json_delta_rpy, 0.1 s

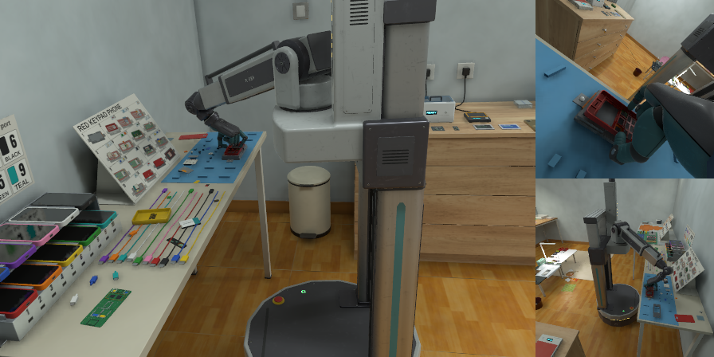R 350 -418 805, -3 -9 -100, -100 10 2, 22, tips 16 20 105, 17 81 106, 7 32 70, -8 28 65, -17 31 57. Base. Camera 52 1245 1405, 9 -91 -40, -100 -7 -7

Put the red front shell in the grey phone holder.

{"arm": {"grip": 0.25, "thumb": {"thumb_x": -0.1, "thumb_y": -2.6, "thumb_z": 1.0}, "index": {"index_x": -0.3, "index_y": 4.2, "index_z": 1.9}, "ring": {"ring_x": 0.4, "ring_y": -0.1, "ring_z": 1.4}, "little": {"little_x": 0.0, "little_y": -0.1, "little_z": 1.5}}}
